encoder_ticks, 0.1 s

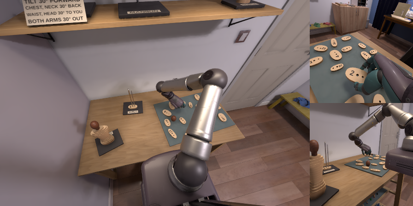R joints 34 65 47 90 104 -93 20, 507 -174 95, 23 -40 -89, -87 -50 0, 25, tips 15 20 124, 15 74 126, 6 45 64, -10 42 57, -22 41 52. Torso joints 686. Base. Camera 17 137 805, 61 -13 -79, -21 -98 0
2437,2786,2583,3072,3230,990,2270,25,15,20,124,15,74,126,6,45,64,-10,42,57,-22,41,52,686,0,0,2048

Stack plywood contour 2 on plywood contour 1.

2421,2740,2608,3133,3186,1004,2213,9,15,27,123,16,66,124,6,45,64,-11,42,57,-21,41,52,686,0,0,2048
